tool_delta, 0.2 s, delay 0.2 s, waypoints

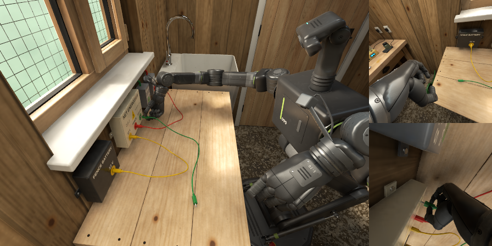R -201 571 761, -47 33 -82, 4 93 35, 2, tips 18 34 107, 18 57 108, 7 45 62, -10 44 55, -22 42 50. L 165 379 246, -21 93 32, 84 0 54, 13, tips 17 -27 107, 17 -66 107, 7 -43 74, -10 -40 66, -22 -39 59. Base. Camera 641, 0 62 79, 100 1 0

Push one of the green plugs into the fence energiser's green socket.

R504500500500502499498t500512494i503486490m500500500r500500500l501500500 L500500500501500499501t500500500i500500500m500499499r500500499l500500499 B500500500
